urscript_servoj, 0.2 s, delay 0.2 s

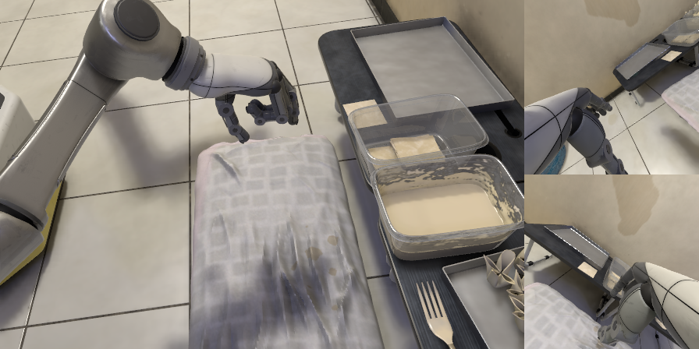R joints 50 42 -52 107 21 -78 66, 727 -151 319, 22 0 -98, 98 1 22, 39, tips 12 13 134, 16 88 136, 7 47 80, -11 44 71. L joints 42 53 -25 123 46 -98 52, 632 282 406, 0 0 -100, -100 0 0, 104, tips 9 10 133, 25 -112 135, 6 -113 135, -11 -113 131. Torso joints 80. Camera 701 -639 750, 1 67 -74, 99 -11 -8
servoj([0.8755, 0.7265, -0.9136, 1.8706, 0.3580, -1.3550, 1.1561]) # right
rq_move(160) # right
set_thumb([0.012, 0.013, 0.134]) # right
set_index([0.016, 0.088, 0.136]) # right
set_middle([0.007, 0.047, 0.080]) # right
set_ring([-0.011, 0.044, 0.071]) # right
servoj([0.7365, 0.9215, -0.4347, 2.1527, 0.8032, -1.7126, 0.9101]) # left
rq_move(0) # left
set_thumb([0.009, 0.010, 0.133]) # left
set_index([0.025, -0.112, 0.135]) # left
set_middle([0.006, -0.113, 0.135]) # left
set_ring([-0.011, -0.113, 0.131]) # left
set_torso([0.080])

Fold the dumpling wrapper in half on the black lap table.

servoj([0.9356, 0.5354, -0.9925, 1.5391, 0.1701, -1.1523, 1.1996]) # right
rq_move(161) # right
set_middle([0.007, 0.047, 0.081]) # right
servoj([0.7369, 0.9216, -0.4333, 2.1530, 0.8051, -1.7128, 0.9101]) # left
